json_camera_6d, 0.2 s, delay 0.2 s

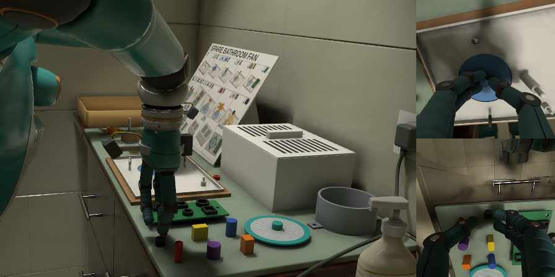R -74 124 724, -5 97 26, -35 -26 90, 23, tips 0 -21 145, 12 20 146, -12 20 146. L -110 54 1076, -6 95 29, 16 30 -94, 5, tips 0 13 145, 12 -8 146, -12 -12 147. Base. Camera 362, 6 -97 -25
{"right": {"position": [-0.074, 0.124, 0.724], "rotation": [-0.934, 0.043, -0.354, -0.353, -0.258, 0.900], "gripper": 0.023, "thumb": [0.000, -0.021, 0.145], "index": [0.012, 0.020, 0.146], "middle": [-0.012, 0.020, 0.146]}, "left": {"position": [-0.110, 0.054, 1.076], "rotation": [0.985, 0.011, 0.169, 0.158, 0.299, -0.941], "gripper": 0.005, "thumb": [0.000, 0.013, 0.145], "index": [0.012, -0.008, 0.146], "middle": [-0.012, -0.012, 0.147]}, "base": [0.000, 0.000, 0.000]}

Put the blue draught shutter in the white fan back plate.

{"right": {"position": [-0.071, 0.123, 0.727], "rotation": [-0.934, 0.044, -0.354, -0.353, -0.258, 0.900], "gripper": 0.023, "thumb": [0.000, -0.021, 0.145], "index": [0.012, 0.020, 0.147], "middle": [-0.012, 0.020, 0.147]}, "left": {"position": [-0.110, 0.053, 1.076], "rotation": [0.986, 0.011, 0.169, 0.158, 0.299, -0.941], "gripper": 0.005, "thumb": [0.000, 0.014, 0.145], "index": [0.012, -0.009, 0.146], "middle": [-0.012, -0.013, 0.147]}, "base": [0.000, 0.000, 0.000]}
